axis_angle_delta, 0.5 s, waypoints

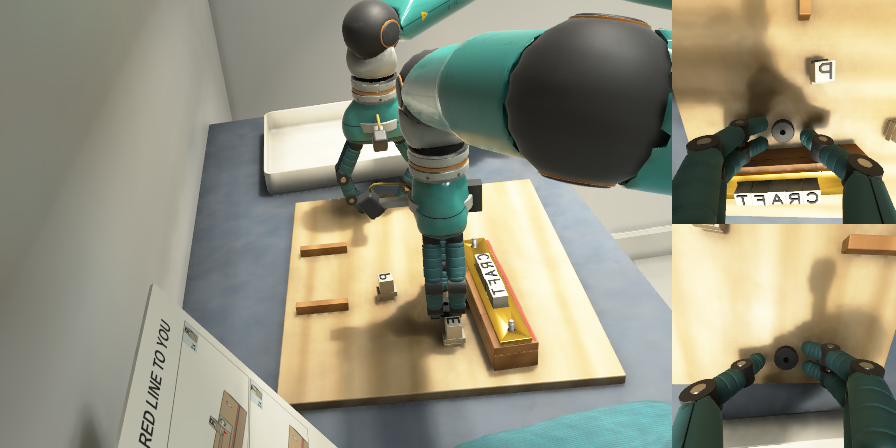R 571 -239 29, 4 1 -100, 98 17 4, 38, tips 0 -28 145, 12 26 146, -12 27 146. L 488 -2 37, 0 3 -100, 3 -100 -3, 33, tips 0 26 146, 12 -25 147, -12 -24 146. Base. Camera 485 659 526, 15 -85 -51, -99 -10 -11

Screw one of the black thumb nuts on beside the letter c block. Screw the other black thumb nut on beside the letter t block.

right position: 0.0 0.0 -0.1; gripper: 3.0; thumb: 0.0 0.4 0.0; index: 0.0 -0.4 0.0; middle: 0.0 -0.5 0.0
left position: 0.0 0.0 -0.8; rotation: -0.56 -0.42 0.72 0.1; gripper: 2.3; thumb: 0.0 -0.6 0.0; index: 0.0 0.5 0.0; middle: 0.0 0.5 0.0
base: 0.0 0.0 0.0
